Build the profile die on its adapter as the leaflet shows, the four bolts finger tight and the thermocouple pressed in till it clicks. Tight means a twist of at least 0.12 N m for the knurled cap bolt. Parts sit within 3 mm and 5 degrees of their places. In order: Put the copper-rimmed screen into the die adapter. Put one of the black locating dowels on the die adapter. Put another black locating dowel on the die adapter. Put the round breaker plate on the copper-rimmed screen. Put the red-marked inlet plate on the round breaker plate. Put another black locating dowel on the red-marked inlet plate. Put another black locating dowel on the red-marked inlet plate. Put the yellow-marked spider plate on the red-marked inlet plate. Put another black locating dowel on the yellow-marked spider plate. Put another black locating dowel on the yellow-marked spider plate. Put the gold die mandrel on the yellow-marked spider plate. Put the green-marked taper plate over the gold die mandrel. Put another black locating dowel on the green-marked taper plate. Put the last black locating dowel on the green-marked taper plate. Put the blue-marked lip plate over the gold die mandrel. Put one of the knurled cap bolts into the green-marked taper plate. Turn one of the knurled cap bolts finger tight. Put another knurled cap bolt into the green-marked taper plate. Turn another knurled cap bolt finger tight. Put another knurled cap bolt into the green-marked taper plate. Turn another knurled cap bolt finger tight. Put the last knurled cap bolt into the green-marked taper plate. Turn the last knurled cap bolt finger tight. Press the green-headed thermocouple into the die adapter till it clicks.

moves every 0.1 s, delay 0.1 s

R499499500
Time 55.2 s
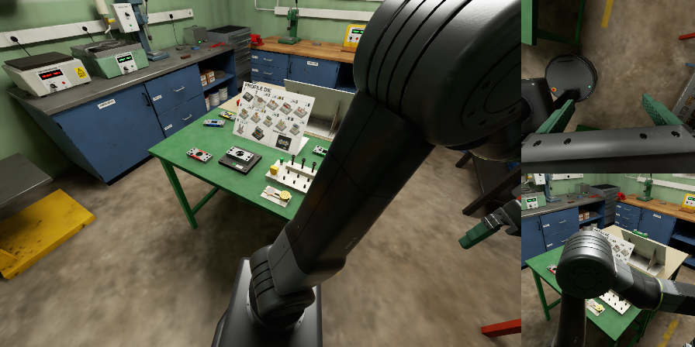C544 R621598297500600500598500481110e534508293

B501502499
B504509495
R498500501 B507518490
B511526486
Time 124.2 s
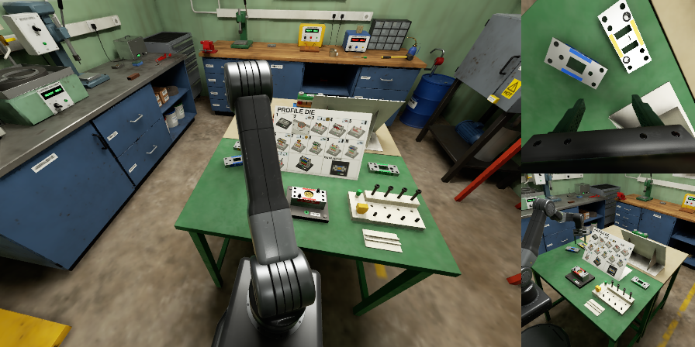C544 R490641447501600499565500576076e491543367

R479510547501478500500
R483515538501482500500
R490518523501489501500
R496518510501495501500
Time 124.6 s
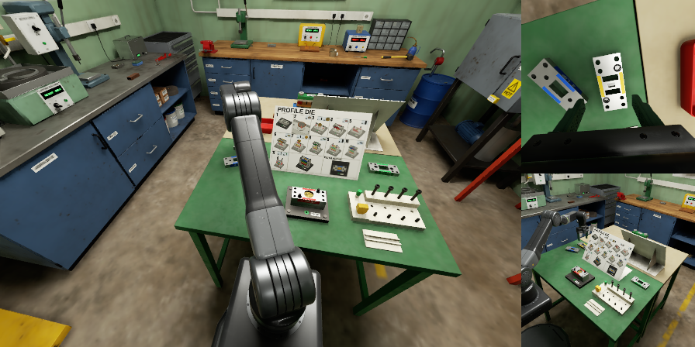C544 R479645471500600499530501595076e485567381

R500510502
hold
hold
R501499499500500500500
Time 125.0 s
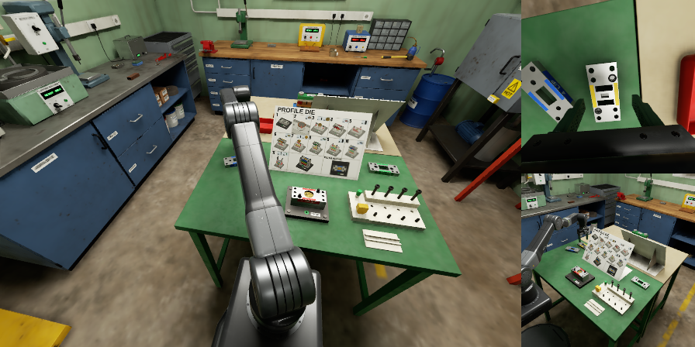C544 R478651474500600500526500597076e485573383

hold
hold
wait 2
R501499498
hold
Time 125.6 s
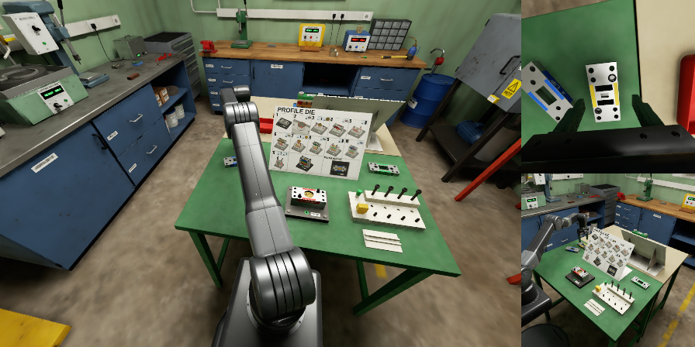C544 R478651474500600500526500597076e484573383

hold
hold
R502508496
R504517494500499500500
R504524493
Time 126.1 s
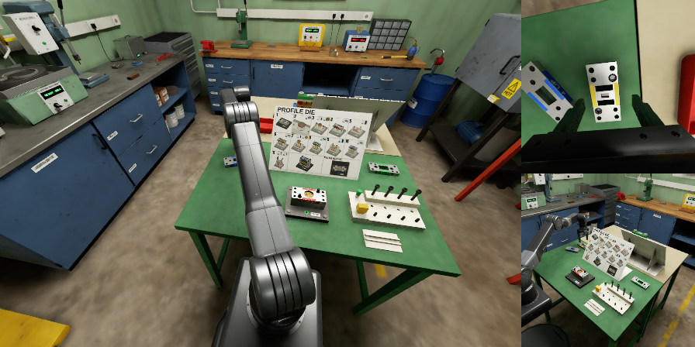C544 R478651474500600500526500597076e485572383

R504526494501499500500
R502523496
R501516498
R501508499
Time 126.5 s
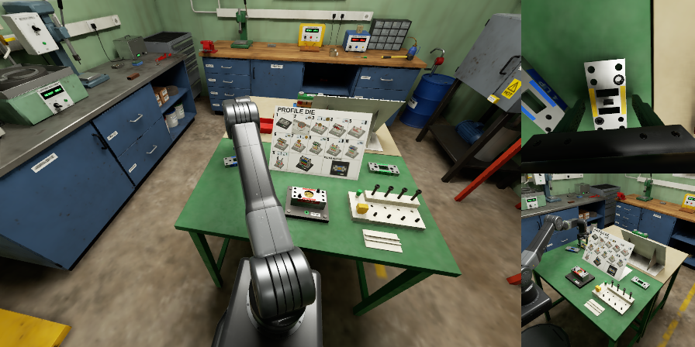C544 R479663472500600500525500597076e485574384

hold
hold
hold
R500499499500500500460
R500499499500500500460
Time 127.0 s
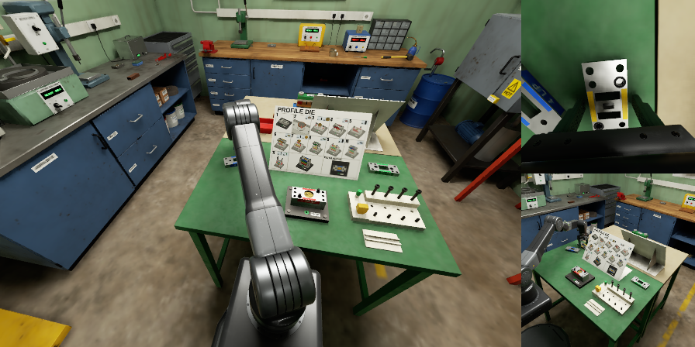C544 R479665472500600500525500597076e485575384

R501499499500500500460
hold
hold
R500499499500500500460
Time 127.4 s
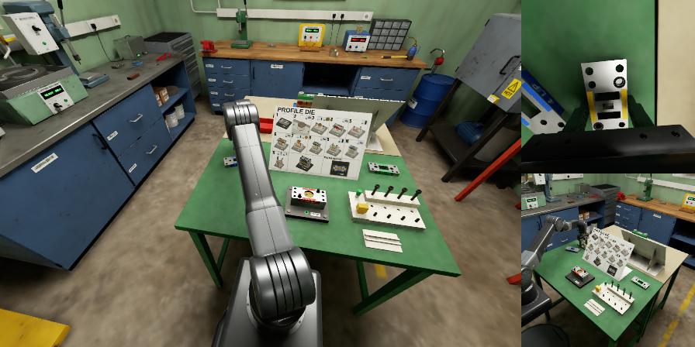C544 R479665472500600500525500597058e485575384

R500499499500500500490
R500499499500500500490
R500494498500500500490
R500484498
R501469491
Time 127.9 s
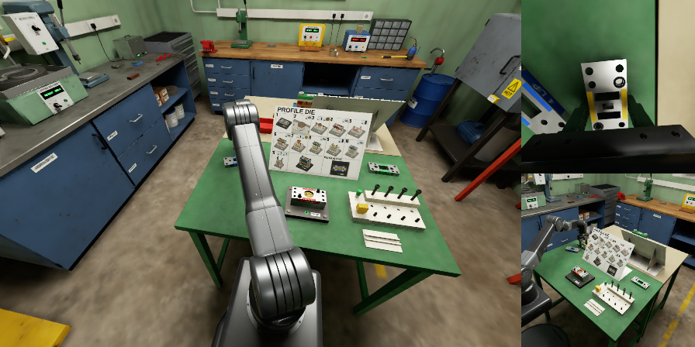C545 R479665471500600500525500597058e485575384

R501454477501499500500
R500452461
R499463449
R500477442499499500500
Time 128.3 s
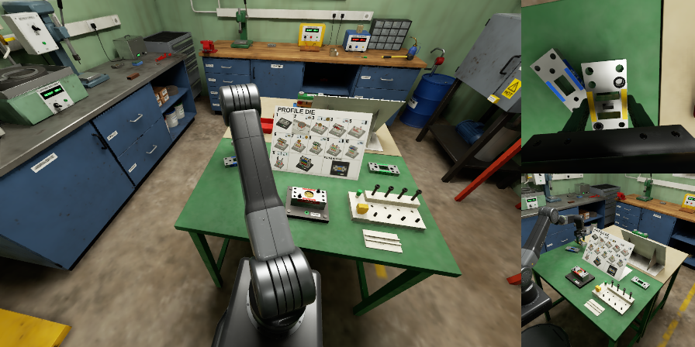C544 R479649459500600501524499597058e485557375

R501486438
R504489438500499500500
R511490438
R519490441499499500500
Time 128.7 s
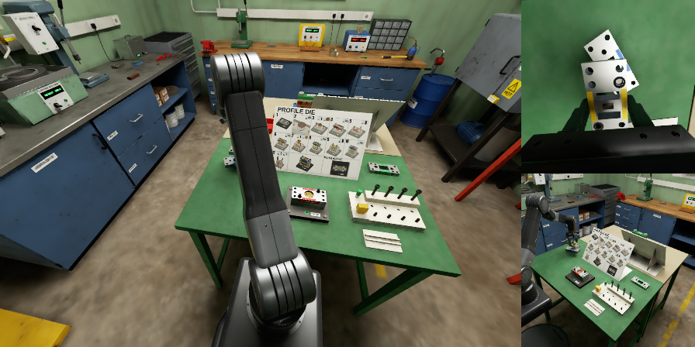C544 R479644436500600501523499597058e487535358

R527491444
R534491448500499500500
R540491452500499500500
R545491457
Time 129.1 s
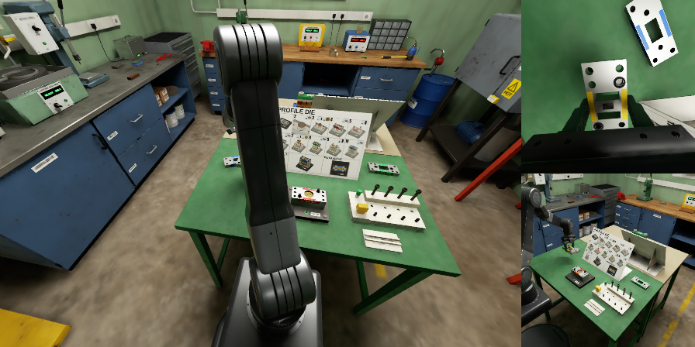C544 R492641409500600501521499598058e493522342

R549492461499499500500
R551492465
R553492467500499500500
R555492469500499500500
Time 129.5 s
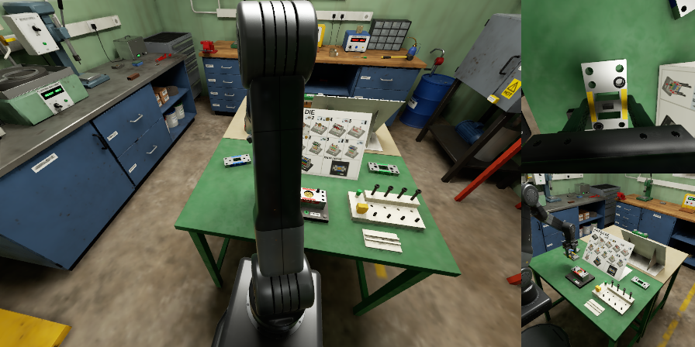C544 R511639395500600500520500598058e503515330

R556492471
R554494472
R551497473500499500500
R541502479
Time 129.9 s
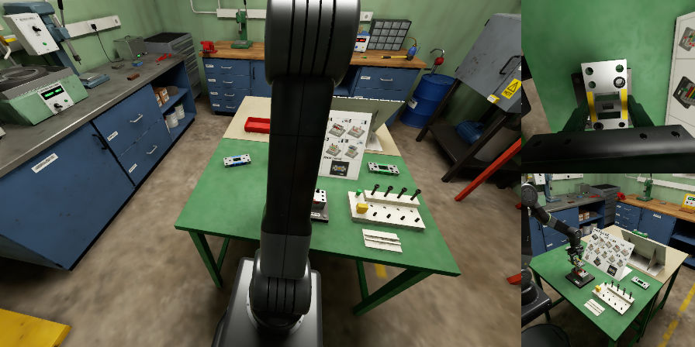C544 R537638380499600500519500598058e513511322

R525509488
R511510495499500499500
hold
hold
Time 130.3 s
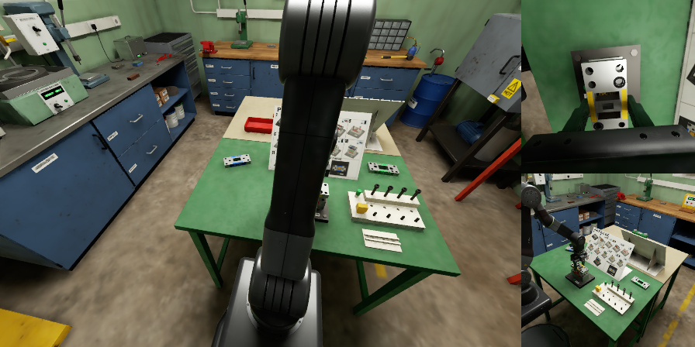C544 R546642376499600500518500598058e518512324

hold
hold
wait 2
R499498500
hold
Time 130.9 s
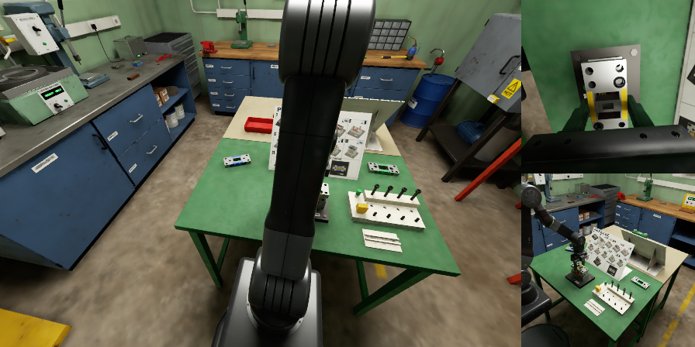C544 R547642376500600500518500598058e518512324

hold
hold
R499500499
R499504499
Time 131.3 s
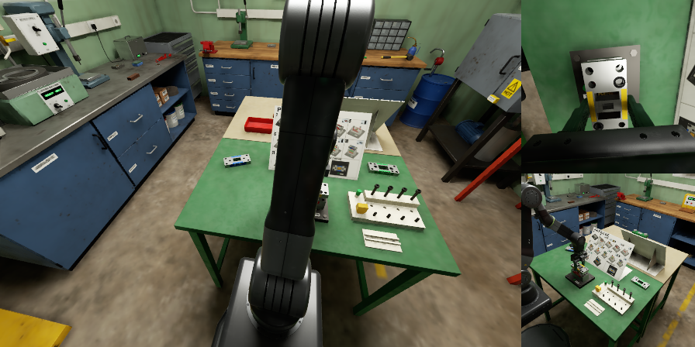C544 R546642376500600500518500598058e518512324

R500506499
R500506499
R499505498
R499504498
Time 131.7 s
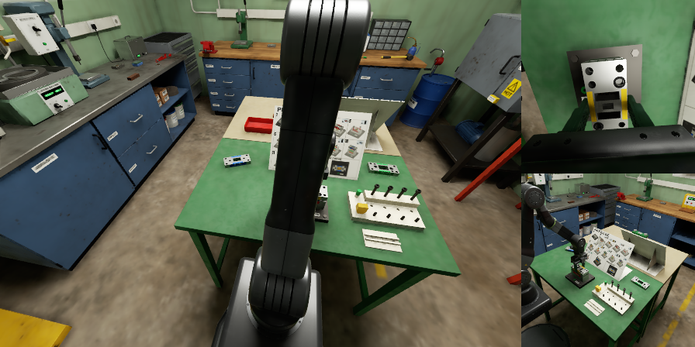C544 R546646376500600500518500598058e519514327

R500501499
hold
hold
R499500499500500500514
R499500499500500500510
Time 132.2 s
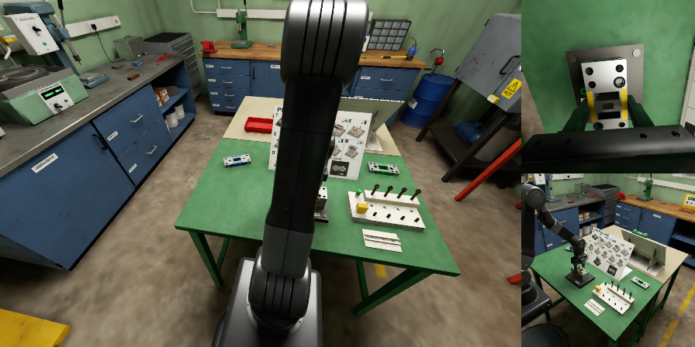C544 R546648376500600500518500598058e519514329

hold
hold
R500500499
hold
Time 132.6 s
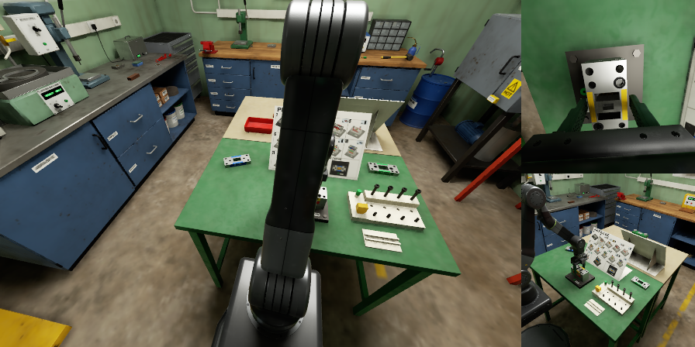C544 R546648376500600500518500598068e519514329

hold
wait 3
R501489499
R506479500
R522473503
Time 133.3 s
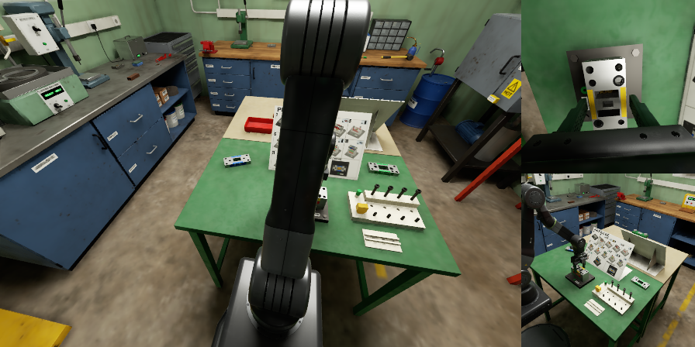C544 R547645376500600500518500598068e519514328

R540475507
R553489508
R558505505
R559513494
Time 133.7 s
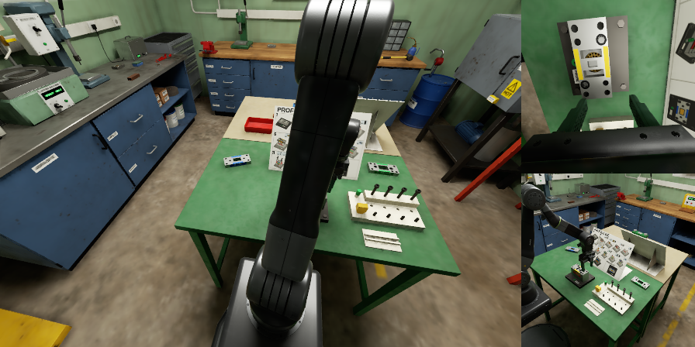C544 R565638379499600500518500598068e524513326

R558514483
R555514475
R553515470
R551515468
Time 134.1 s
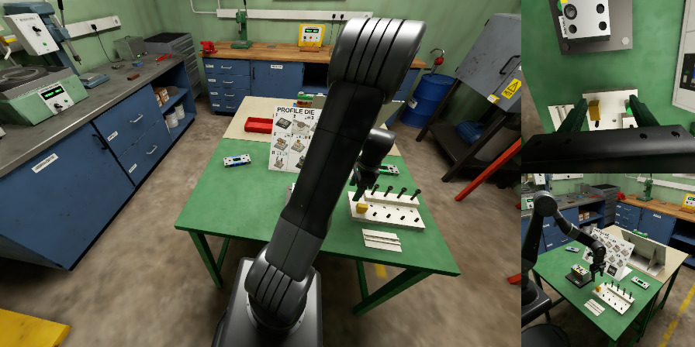C544 R590644371499600500518500598068e539519330

R547515469
R534514478
R519513487
R506508494
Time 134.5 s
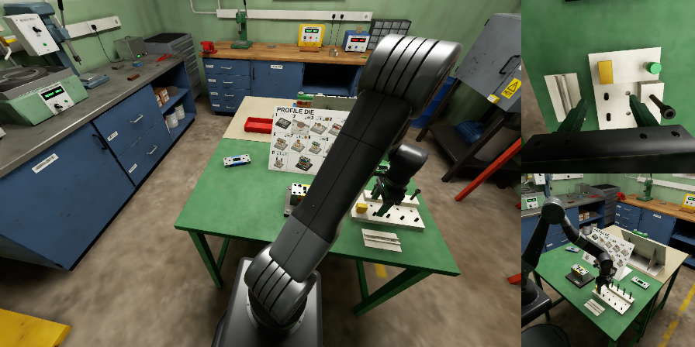C544 R608651361499600500518500598068e552524330

hold
R499500499
hold
R499501500500500500460
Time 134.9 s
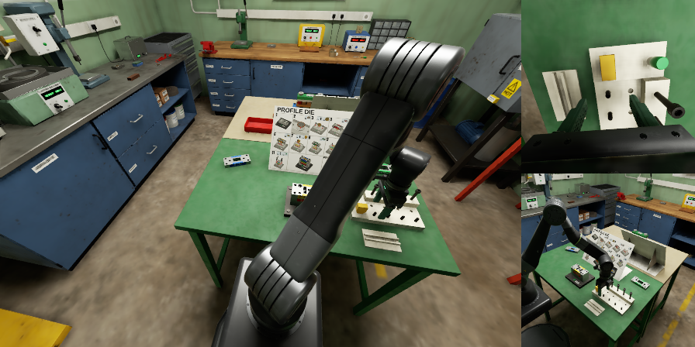C544 R609652360500600500518500598068e554525330

R498508500500500500460
R498516499500500500460
R499518499
R499515499501500499466
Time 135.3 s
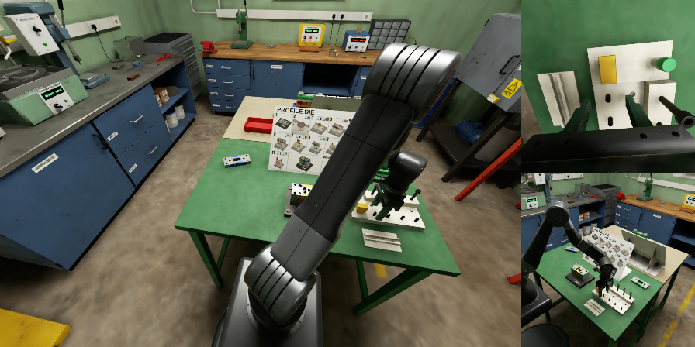C544 R609657360499600500518500598045e556527332

R499508499
hold
hold
hold
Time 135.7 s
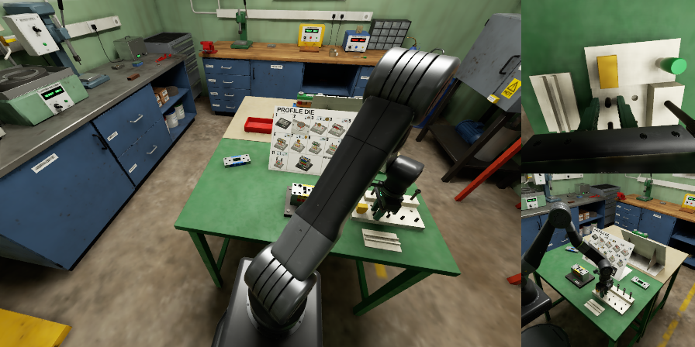C544 R609660360500600501518499598021e558529333

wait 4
R498499500
hold
R498499499
hold
hold
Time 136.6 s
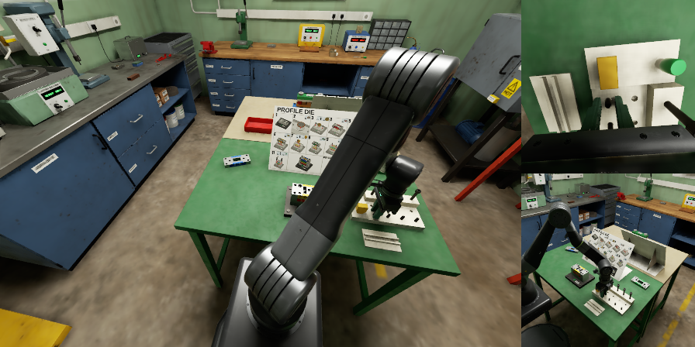C544 R609660360500600501518499598022e558529333

R499499500500500500478
hold
R499499499
hold
hold
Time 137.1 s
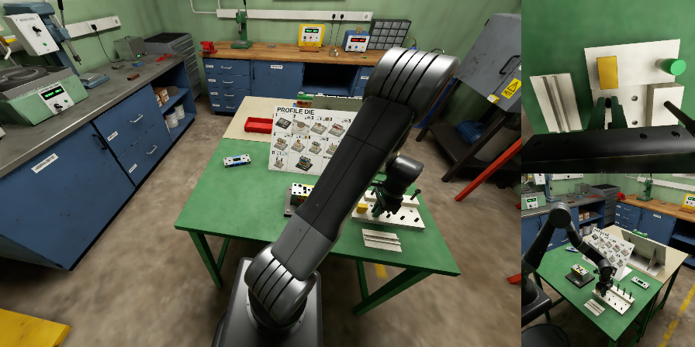C544 R609660360500600500518500598009e558529333

hold
R499497500
R498488500
R497477500
R490462502
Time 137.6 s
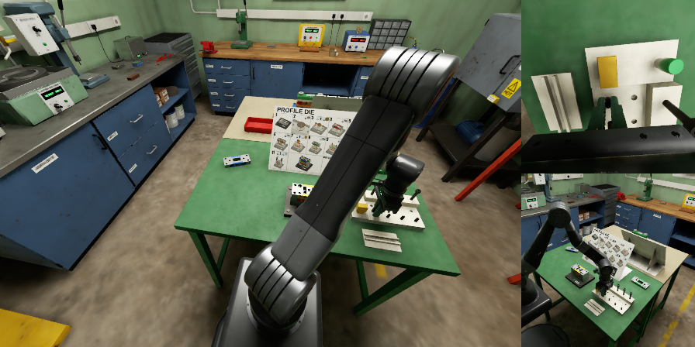C544 R609658360500600500518500598009e557528332

R481451505
R466454509
R453465514
R445476517
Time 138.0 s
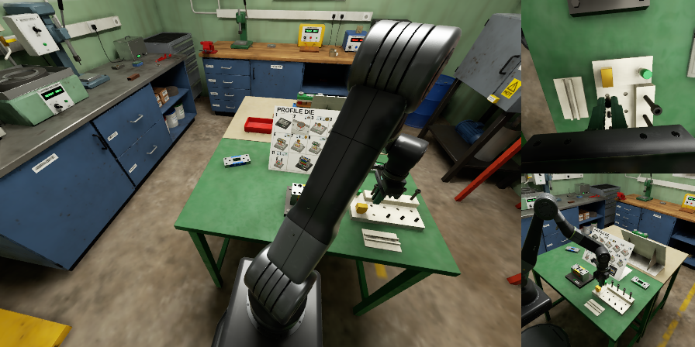C544 R603642362501600501518499598009e544518325

R442485518
R440493519
R439499519
R439503519
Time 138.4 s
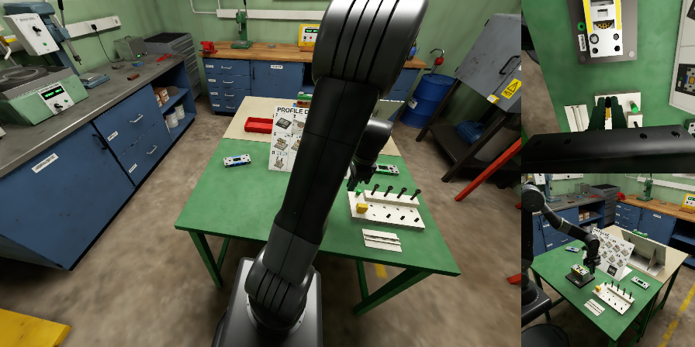C544 R576633370501600500518500598009e528512320

R439504519
R440506519
R444509517
R460512512
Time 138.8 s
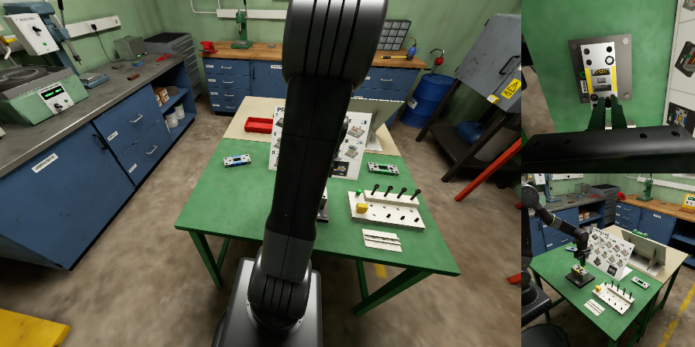C544 R550634379501600500518500598009e518511321

R477512507
R490508503
hold
hold
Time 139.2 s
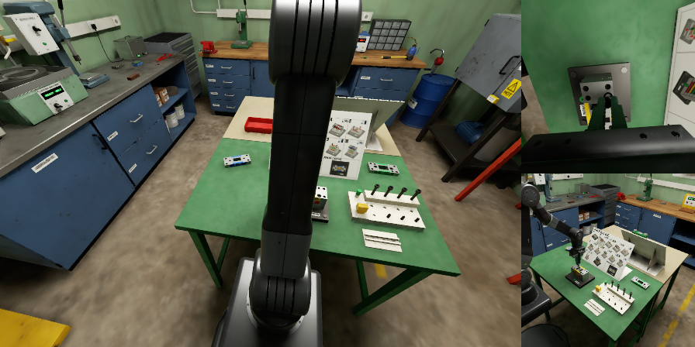C544 R538639382500600500518500598009e514512324

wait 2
R500500500
hold
R501500499
R501500499
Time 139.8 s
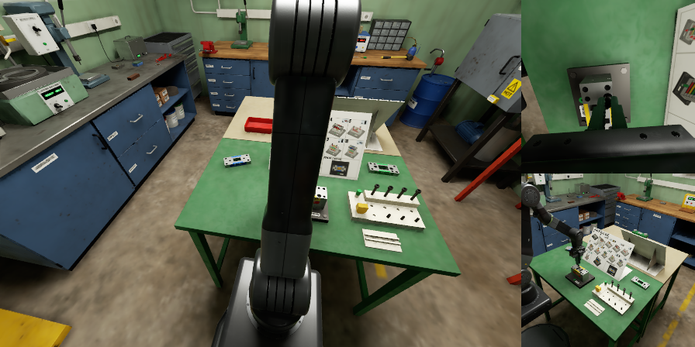C544 R538639383500600500518500598009e514512325

hold
hold
R499504499
R499508499
R500510499
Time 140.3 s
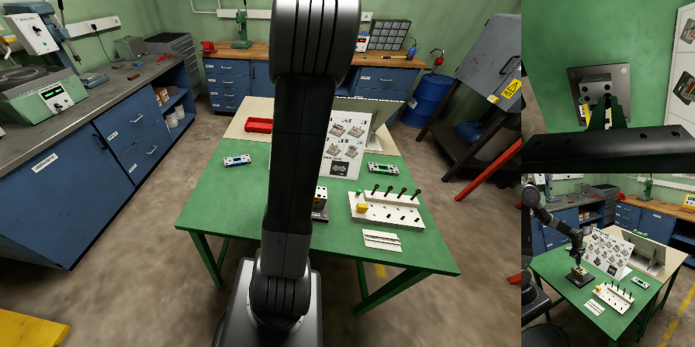C544 R538640383500600500518500598009e514512325

R500509499
R500506500
hold
hold
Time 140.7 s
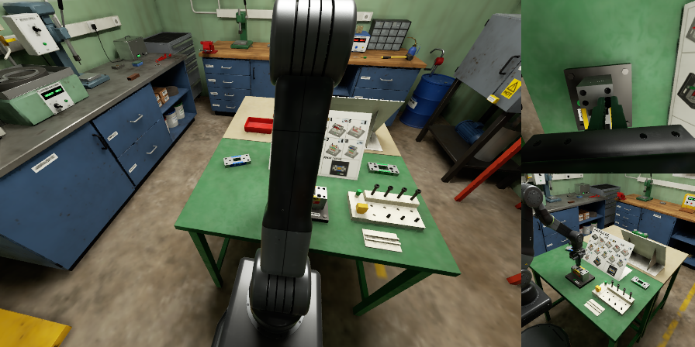C544 R538643383500600500518500598009e515514328

R500501499500500500515
R500501499500500500514
hold
hold
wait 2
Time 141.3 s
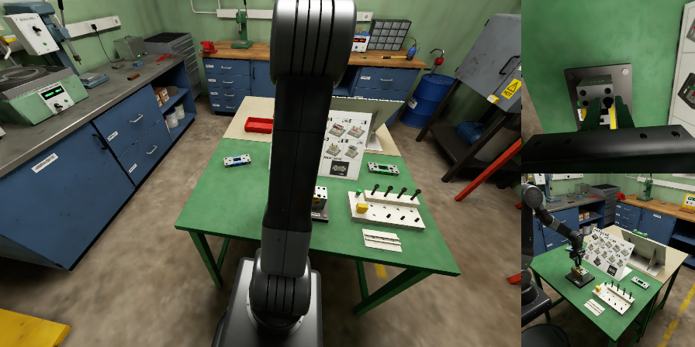C544 R538644382500600500518500598022e515514328

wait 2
R506493498
R515489495
R531491489
R546496485
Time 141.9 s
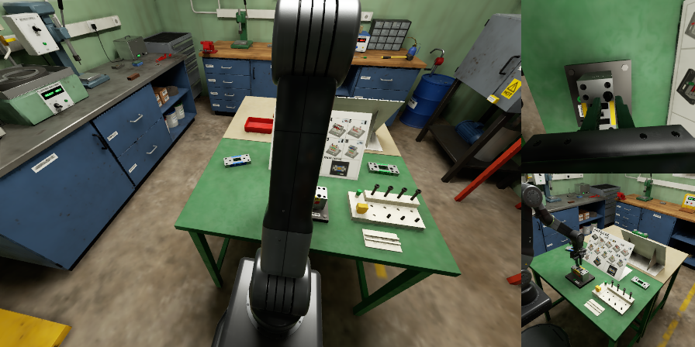C544 R540642382500600500518500598023e516513326

R555498483
R557499483
R557499482
R557499482
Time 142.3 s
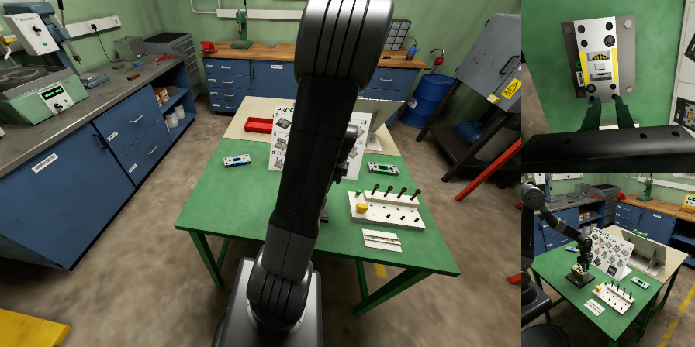C544 R564640375499600500518500598023e525513325

R557499482
R557500482
R555502483
R553503483
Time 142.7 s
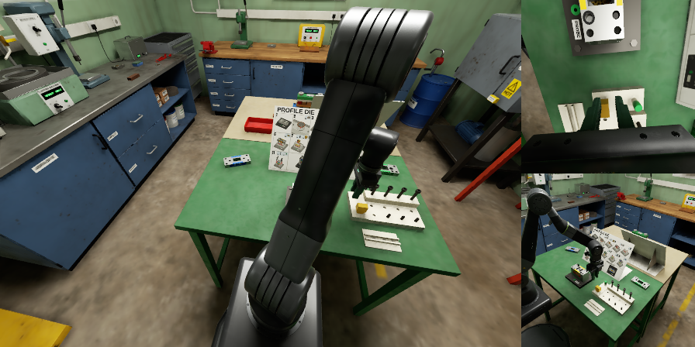C544 R589640367499600501518500598023e538516326

R549507484
R545512486
R539518488
R533523489
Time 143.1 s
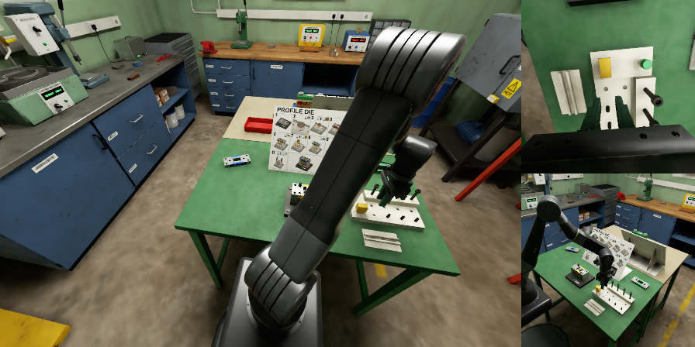C544 R611644361499600501518500598023e551522327

R521528493
R511529496
R503524498
R500517499
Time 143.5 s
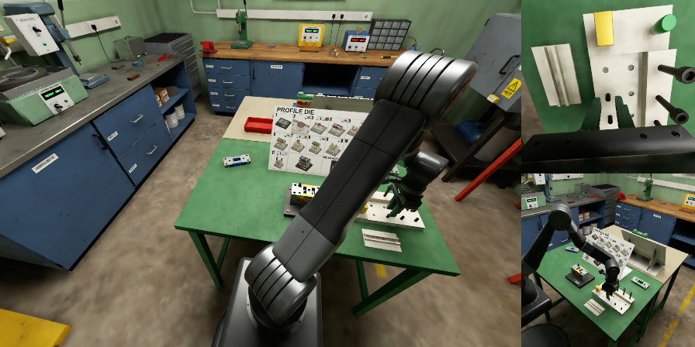C544 R621654358499600500518500598023e562530331

R499509499
hold
hold
hold
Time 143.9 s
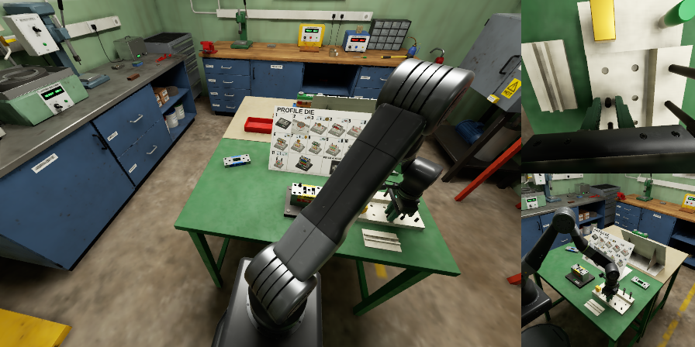C544 R621661357500600500518500598023e565533332

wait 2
R498499500
hold
R498498499
hold
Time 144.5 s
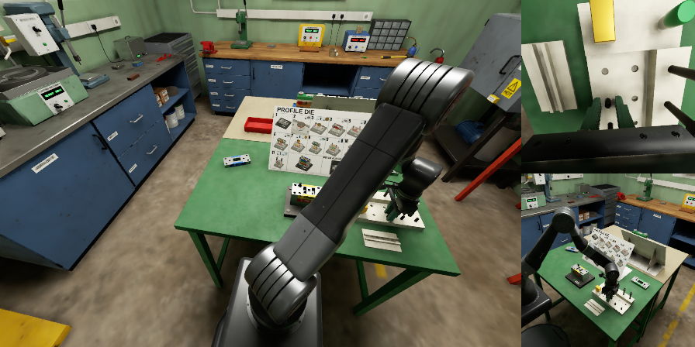C544 R621661358500600500518500598023e565533332

R499499499
R499500500500500500478
hold
R499499499
hold
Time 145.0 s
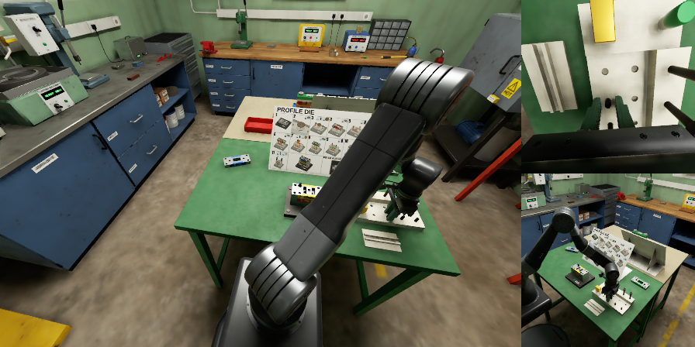C544 R621660358500600500518500598023e564533332

hold
hold
R499497500
R499488500
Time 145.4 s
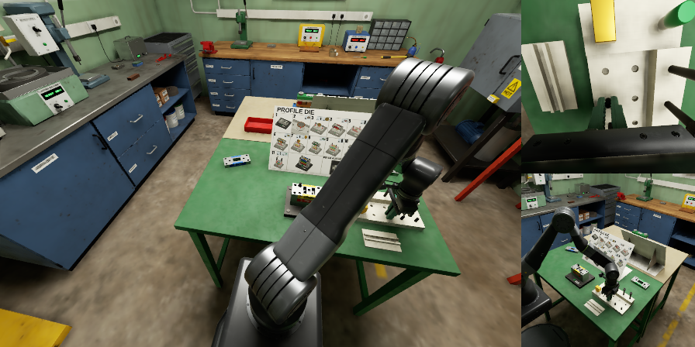C544 R621660357500600500518500598009e564532332

R495477500
R480466502
R463460506
R449467509
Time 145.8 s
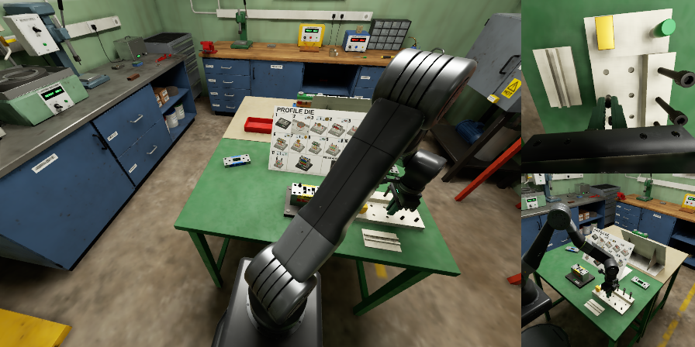C544 R619654358500600500518500598009e558527329

R440478510
R437485511
R436487511
R435489511
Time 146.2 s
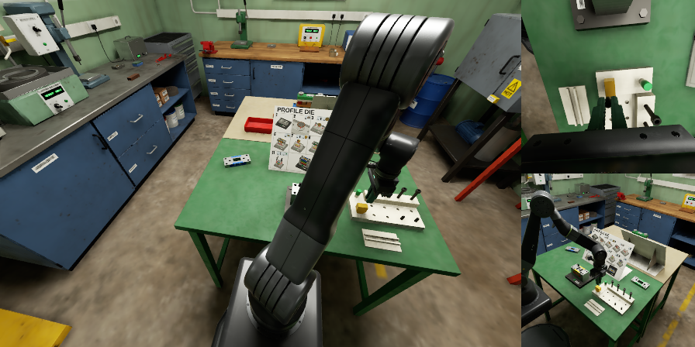C544 R593640363501600500518500598009e540516324

R435489511
R437491511
R442495510
R459504507
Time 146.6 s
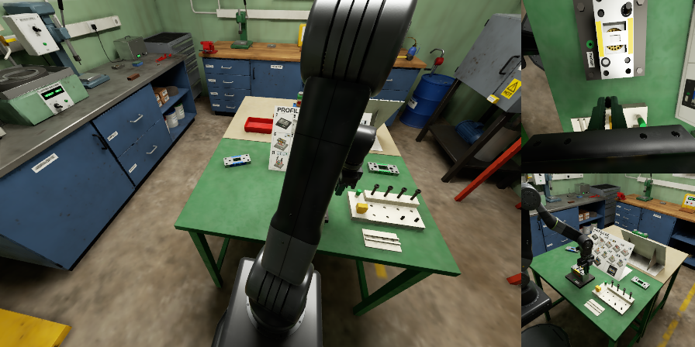C544 R566636368501600500518500598009e524511318

R478512504
R492510502
R498504500
hold
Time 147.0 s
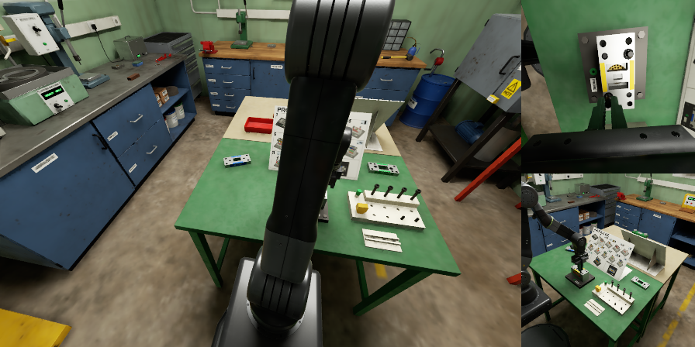C544 R554639370500600500518500598009e520511319

hold
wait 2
R500500500
hold
R500500500
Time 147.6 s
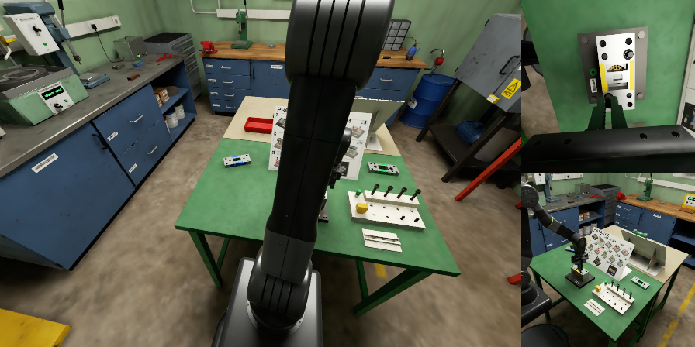C544 R554639370500600500518500598009e520511319

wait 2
R500504500
R500508500
R500510500
R499509499
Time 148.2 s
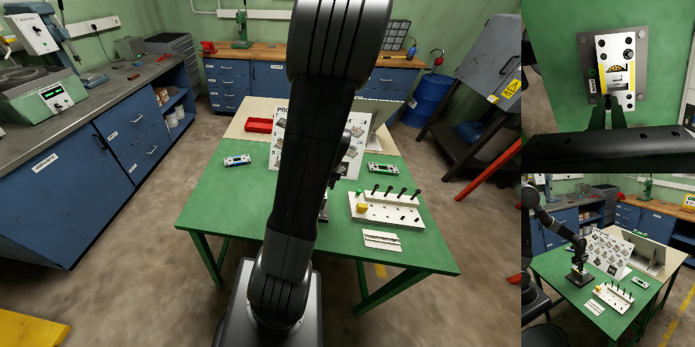C544 R554641370500600500518500598009e521511321

R499506500
hold
hold
R499500499500500500514
hold
